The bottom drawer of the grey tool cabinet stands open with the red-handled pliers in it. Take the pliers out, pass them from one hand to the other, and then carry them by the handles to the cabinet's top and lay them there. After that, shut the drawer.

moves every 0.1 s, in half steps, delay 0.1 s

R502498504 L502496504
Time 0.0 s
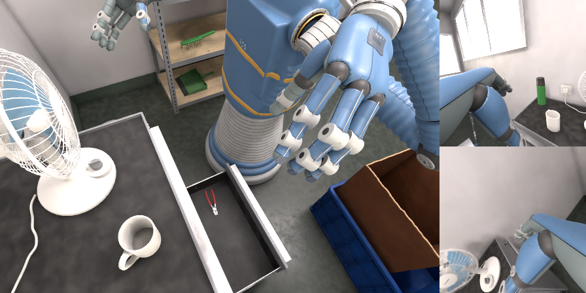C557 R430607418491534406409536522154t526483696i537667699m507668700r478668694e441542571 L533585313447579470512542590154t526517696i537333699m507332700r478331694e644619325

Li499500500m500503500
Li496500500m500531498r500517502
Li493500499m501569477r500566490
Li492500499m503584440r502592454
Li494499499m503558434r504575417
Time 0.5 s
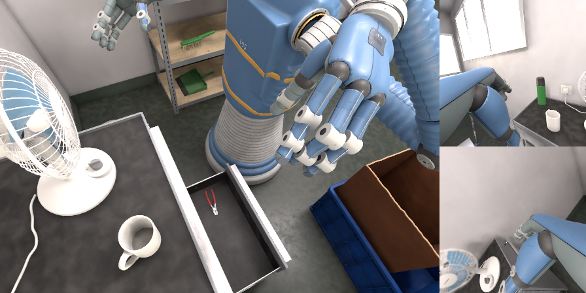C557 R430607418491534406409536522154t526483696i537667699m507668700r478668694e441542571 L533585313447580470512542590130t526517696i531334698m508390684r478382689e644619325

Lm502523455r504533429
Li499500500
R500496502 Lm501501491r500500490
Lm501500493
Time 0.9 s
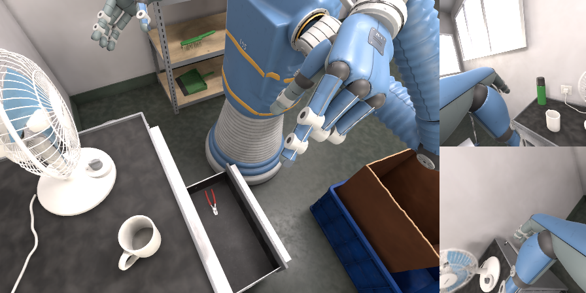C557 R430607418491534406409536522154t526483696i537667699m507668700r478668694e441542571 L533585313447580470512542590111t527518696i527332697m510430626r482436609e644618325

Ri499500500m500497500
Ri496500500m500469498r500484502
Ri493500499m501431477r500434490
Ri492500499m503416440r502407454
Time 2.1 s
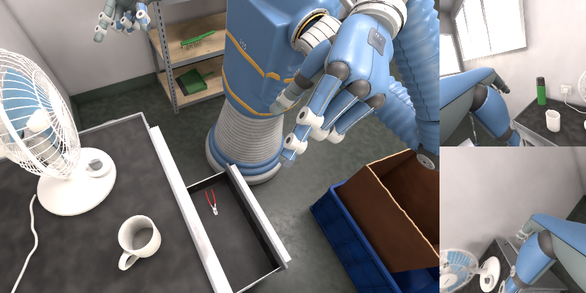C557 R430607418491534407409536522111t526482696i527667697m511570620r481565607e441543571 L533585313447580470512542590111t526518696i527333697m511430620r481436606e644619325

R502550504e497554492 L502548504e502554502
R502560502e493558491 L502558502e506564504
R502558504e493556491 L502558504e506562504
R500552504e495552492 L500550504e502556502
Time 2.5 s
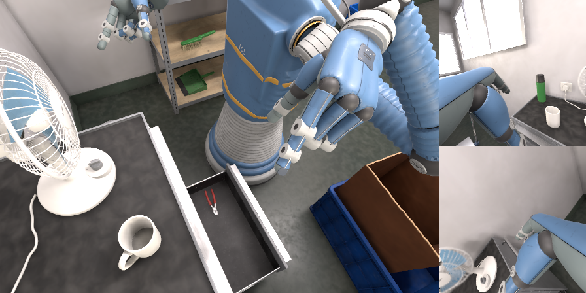C557 R430617418491535407409536522111t527482696i527667697m511570620r481565606e440552570 L533595313447580470512542590111t526518696i527333697m511430620r481436606e644629326

R500544504e498548494 L500542504e500548500
R500542504e500546494 L500540504e500546500
R502540504e500546494 L502542504e500546500
R502534502e502544498 L502534504e498542498
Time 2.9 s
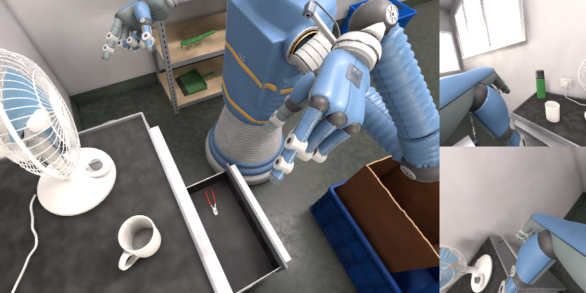C557 R430626418491534406409536522111t527482696i527667697m511570620r481565606e440561570 L533604313447579470512542590111t526518696i527333697m511430620r481436606e644638326

Re504532498 L502518504e496526496
hold
R500496504
hold
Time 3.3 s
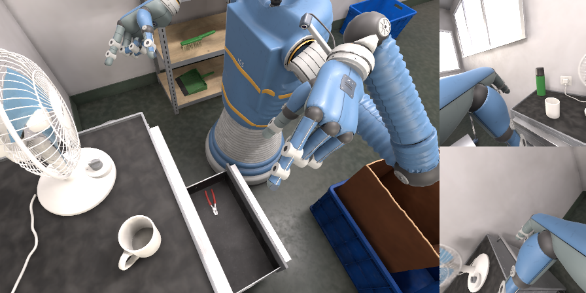C557 R430629418491534406409536522111t526482696i527667697m511570620r481565606e441565571 L533607313447579470512542590111t526518696i527333697m511430620r481436606e643641325

hold
L500498502
L498498504t500497501i500503501
L482502526510502497500t500489502i500511503
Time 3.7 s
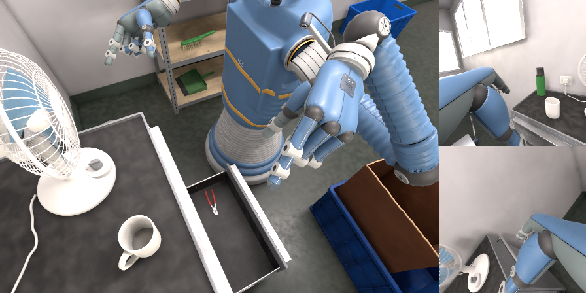C557 R430629418491534406409536522111t526482696i527667697m511570620r481565606e441565571 L533607313447580470512542590111t526518696i527333697m511430620r481436606e644641325

L460508551522502494500t500488501i500511502
L438516575533502491500t500489500i500512501
L431522586537502489500t500490500i500511500
L429528592539502487500t500488500i500511500
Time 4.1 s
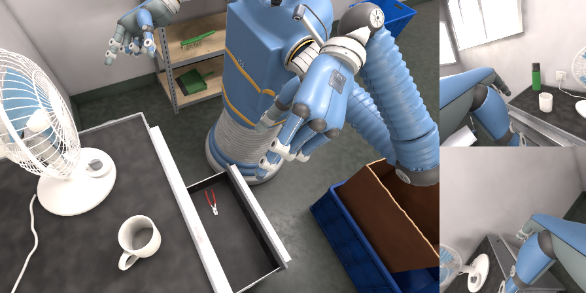C557 R430629418491534407409536522111t526482696i527667697m511570620r481565606e441565571 L525610322449584482514528595088t527503698i527348700m511430620r481436606e635628321

L432532596537500487500t500487500i500511500
L432540600537498487500t500488500i500511500
L434546602535496487500t500489500i500511500
L440552601533494487500t500490500i500511500
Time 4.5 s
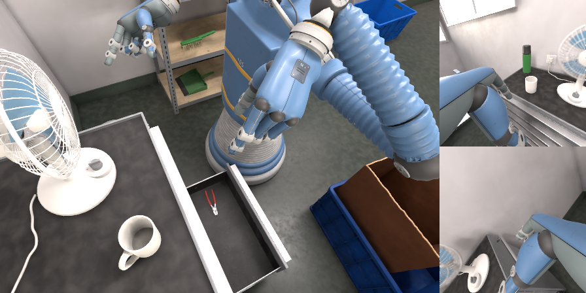C557 R430629418491534407409536522111t526482696i527667697m511570620r481565606e441565571 L513617340456590502514505599065t527487698i527363700m511430620r481436606e621613318

L444558601531492485500t500490500i500511500e426430498
L450566600529488486500t500491498i500511493e434422507
L456572600527486484500t501491493i502511485e433422511
L464580597523484484500t502491487i501505491e431418520
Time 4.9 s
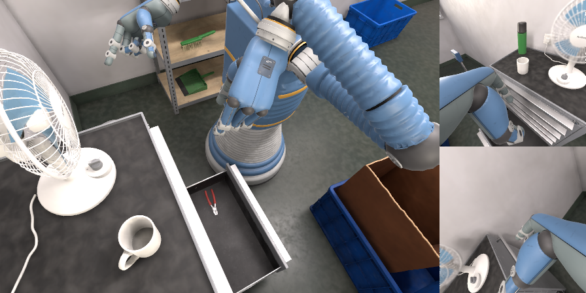C557 R430629418491534407409536522111t526482696i527667697m511570620r481565606e441564571 L504629359463592516506486599044t527474697i527380695m511430620r481436606e608598320

L470586595519482484500t502494493i500501500e422424522
L475592590515478483500t499496506i500508502m500500497r500499497e409430521
L481596588513476483500t500502502i501502496m499500500r500499500e400430530
L487600583509474481500t500496495i500501500e395426539
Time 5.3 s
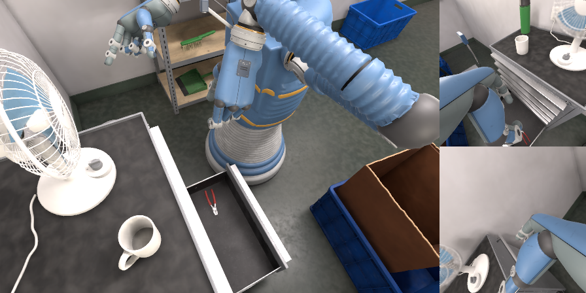C557 R430629418491534407409536522111t526482696i527667697m511570620r481565606e441564570 L499643374469593521493476597034t529467691i528385691m511430619r481435606e597587323

L492604579507472481500t501487491i501506500m500500497r500500498e385432543
L498608574505470482500t501479490i502517497m501501495r500500495e371448545
L502612570503468482500i502516495m501501495e361468543
L505616564501466482500t500492497i501508497m500500495r500500495e353484546
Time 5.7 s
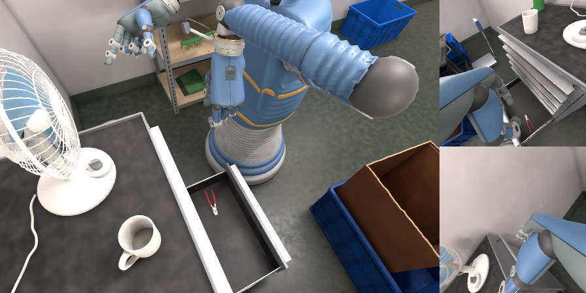C557 R430629418491534407409536522111t526482696i527667697m511570620r481565606e441564570 L498665389477596518470476592010t530450682i530398687m511430615r481435602e570572333

L507616560500466480500t500500498i501501495m500500495r500499495e351502548
L509618557498466480500t500512496i499486496m500501505r500501506e351516546
L510620553499464482500t499517500i497481502
L512624547499464482500t498515504m500499508
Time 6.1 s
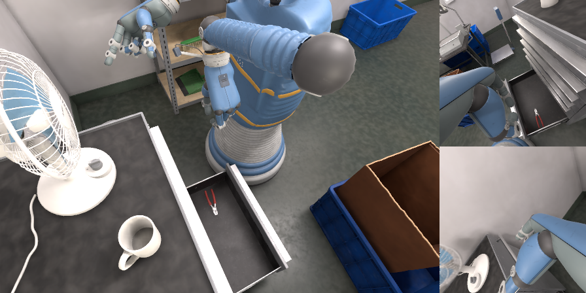C557 R430629418491534407409536522111t526482696i527667697m511570620r481565606e441564570 L499686399486598511447483583015t530453678i531394682m511432614r482436602e542573344

L512624543499462484500
L513624539499462484500t499503502i500499500
L513626535499460486500e398590524
L513626531499460486500
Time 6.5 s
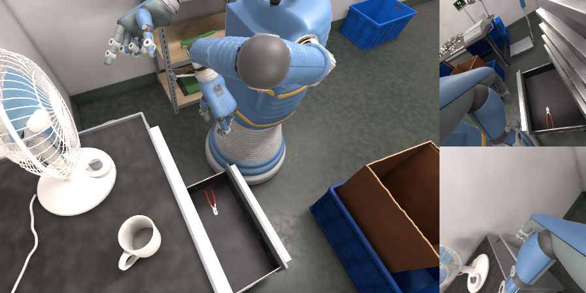C557 R430629418491534407409536522111t526482696i527667697m511570620r481565606e441564570 L502709406494600506427492568032t528465683i529384685m511430620r482436606e520584353

L510628527501460488500t501501500
L510628523501460488500t501501501
L510628521501460490500
L507630517501458492500
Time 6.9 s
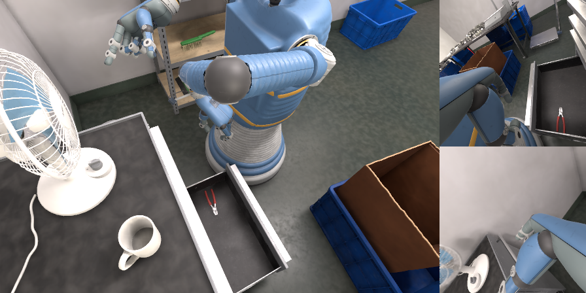C557 R430629418491534407409536522111t526482696i527667697m511570620r481565606e441564570 L504730410502600503413500550033t529465683i529384685m511430620r482436606e509597356

L505630514504458496500
L501630510504458498500e486616481
L499628508504460500500e498614474
L496628506506460500500e504614476
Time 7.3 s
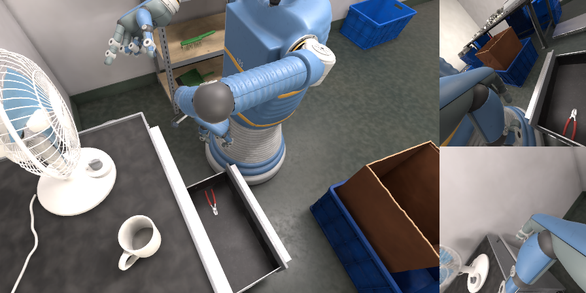C557 R430629418491534406409536522111t526482696i527667697m511570620r481565606e441564570 L505754413507600504403506525033t529466683i529384685m511430620r482436606e502617355

L494628502506460504500e512608473
L490630499506460505500
L486630497509460507500
L483626493509462509500
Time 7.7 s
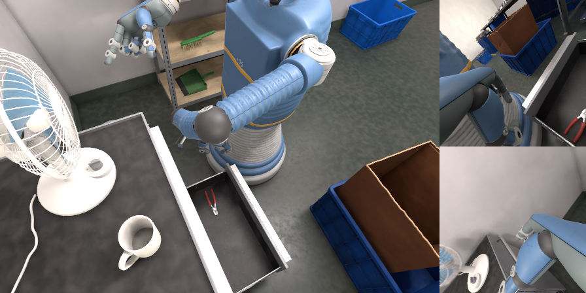C557 R430629418491534406409536522111t526482696i527667697m511570620r481565606e441564570 L504777414507599508400507500033t529466683i529384685m511430620r482436606e503637352

L481622489509466513500
L481610486509470513500
L483598485507476513500
L487580483507482511500
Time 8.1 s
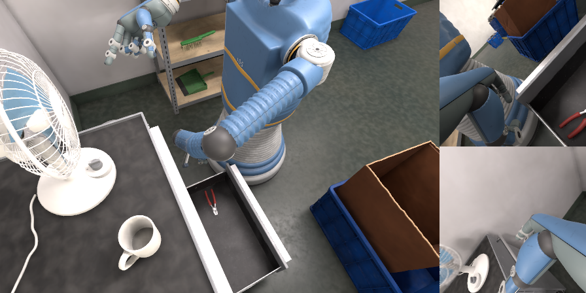C557 R430629418491534406409536522111t526482696i527667697m511570620r481565606e441564570 L500802413500599514403504476033t529466683i529384685m511430620r482436606e510658348

L491564485505488510500
L495538488
hold
hold
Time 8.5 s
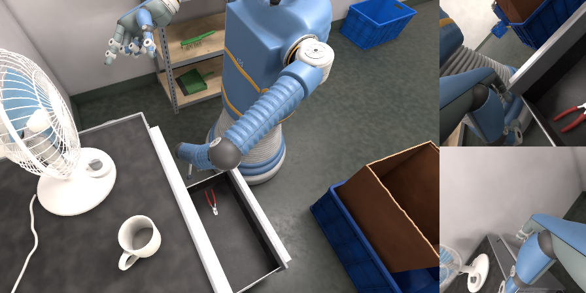C557 R430629418491534407409536522111t526482696i527667697m511570620r481565606e441564570 L498813411496599516405501469033t529466683i529384685m511430620r482436606e513665347

hold
hold
hold
hold
